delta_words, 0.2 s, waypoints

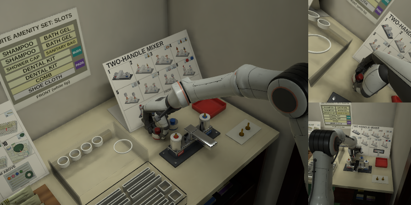R -40 934 940, 0 100 -1, -66 1 76, 36, tips 21 36 176, 34 93 178, 9 94 178, -14 61 79, -31 59 72. Base. Camera 964, -4 64 77, 100 6 0

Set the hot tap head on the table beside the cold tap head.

R down 6 away 1 close 15t503527492i498487496m500485495r499500500l501500501 B500500500
